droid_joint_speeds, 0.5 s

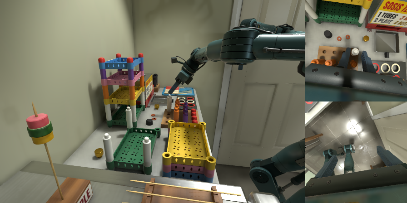R joints 112 72 -96 125 -76 98 -126, 347 -288 233, 0 0 -100, 0 -100 0, 110. L joints 91 7 -101 69 -120 71 80, 638 21 136, 57 10 -82, 17 -98 0, 31. Torso joints 340. Base. Camera 348 751 379, 45 -82 -36, -88 -48 -2

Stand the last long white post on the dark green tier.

[0.00, 0.00, 0.00, 0.00, 0.00, 0.00, 0.00, 0.00, -0.14, -0.06, -0.05, -0.17, -0.08, -0.14, -0.02, 0.71, 0.000, 0.000, 0.000, 0.000]
